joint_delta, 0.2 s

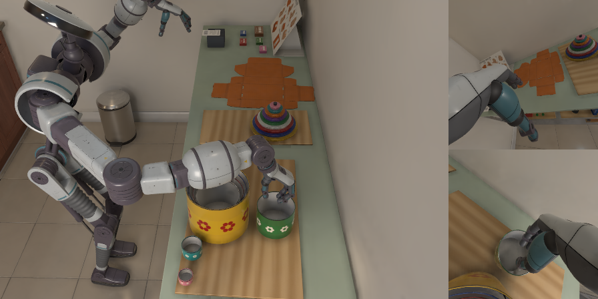R joints 105 47 -82 71 77 -70 20, 884 -360 171, -23 -2 -97, 97 9 -23, 31, tips 21 32 153, 30 84 155, 6 84 155. L joints 1 65 64 135 71 -109 37, 403 555 370, 0 0 -100, -92 -38 0, 119, tips 21 14 152, 30 -130 154, 6 -130 154. Torso joints 492. Base. Camera 796 -1473 1373, -6 75 -66, 100 6 -2

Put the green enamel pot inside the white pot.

R494500499501495505507504t500497500i500503500m500503500 B500500500
